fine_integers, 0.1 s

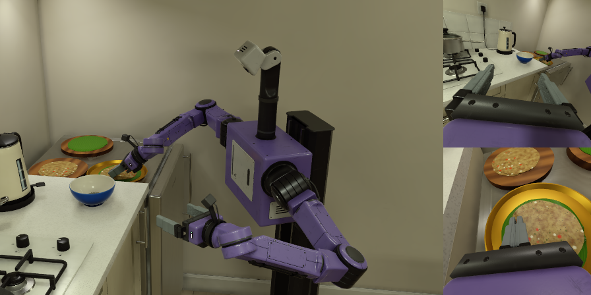R 501 -421 28, 71 -34 -61, -43 -90 0, 3. L 448 344 246, 45 -89 -7, -89 -45 -5, 94. Base. Camera 759 1508 928, -32 -87 -38, -94 33 3
50091,-42144,2765,25921,-5851,12672,278,44803,34413,24602,15960,-10370,15379,9400,0,0,0

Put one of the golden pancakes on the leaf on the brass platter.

50098,-42158,2771,25923,-5849,12665,2778,44817,34416,24596,15960,-10369,15378,9400,1,0,-4
